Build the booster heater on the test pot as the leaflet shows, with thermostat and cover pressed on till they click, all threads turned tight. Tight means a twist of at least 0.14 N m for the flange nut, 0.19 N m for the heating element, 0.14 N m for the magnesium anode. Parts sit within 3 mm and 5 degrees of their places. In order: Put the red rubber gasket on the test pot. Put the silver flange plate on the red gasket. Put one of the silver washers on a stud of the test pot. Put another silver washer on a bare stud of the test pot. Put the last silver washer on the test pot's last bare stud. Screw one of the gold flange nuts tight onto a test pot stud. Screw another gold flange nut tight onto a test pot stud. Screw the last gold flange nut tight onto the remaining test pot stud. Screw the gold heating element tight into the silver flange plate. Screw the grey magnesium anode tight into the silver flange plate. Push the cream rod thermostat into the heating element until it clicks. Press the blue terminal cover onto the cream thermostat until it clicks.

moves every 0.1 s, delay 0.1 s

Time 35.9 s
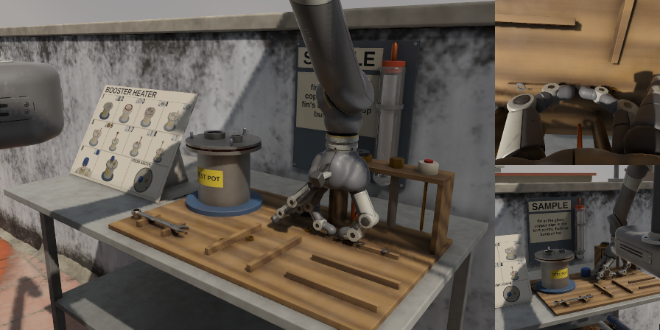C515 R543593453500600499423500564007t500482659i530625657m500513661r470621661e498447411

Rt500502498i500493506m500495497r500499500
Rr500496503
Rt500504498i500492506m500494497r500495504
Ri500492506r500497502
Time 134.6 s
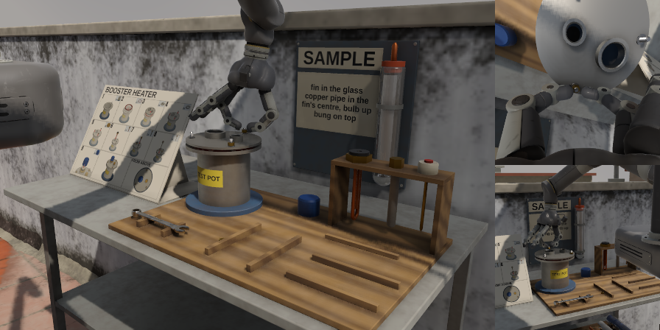C515 R497553523483599500403483518013t500481658i530624657m500517660r470625657e477447437

hold
hold
R501501500t500502500m500498500
R501501499500501500500t500505500m500494500
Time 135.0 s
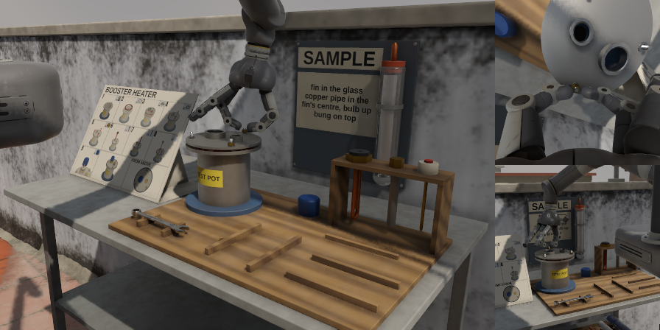C515 R497553523483599500403483516012t500481658i530624657m500516660r470625657e477448437

R500500499500502500500
R500500500499506500500t500501500m500494500
R499500500496522498500t500503497i500499500m500495496r500499501e487493507
R500501501494538496500i500497502m500495496r500497503
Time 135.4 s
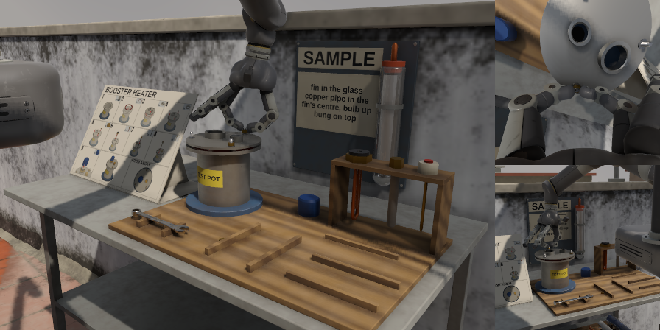C515 R497553523484599500407485532007t500483659i530624658m500513661r470624657e474446438

R500501501494545496500i500496503r500495504
R500500501494547497500i500497503m500494497r500496503
R501500500495547497500t500505498i500497503m500494497r500497502e482492508
R500500500495548496500t500505498i500496504m500493497r500497503
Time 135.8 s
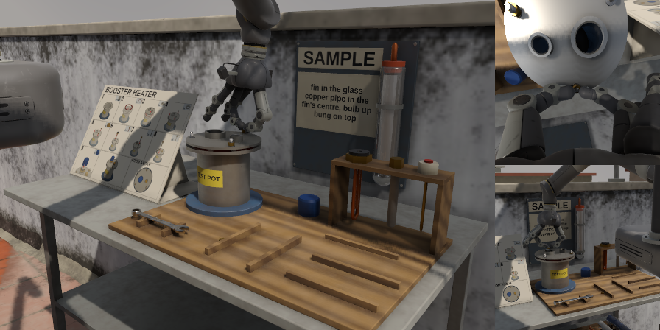C515 R497553524490599500450495587006t500483658i530620661m500513660r470619661e467443442

R500500500495548496500i500496503m500492497r500496503
R500500500495548497500t500506497m500491496r500496503
R500501500496549497500i500499500m500491495r500499501
R500501500496550497500t500507496i500498501m500490495r500498501
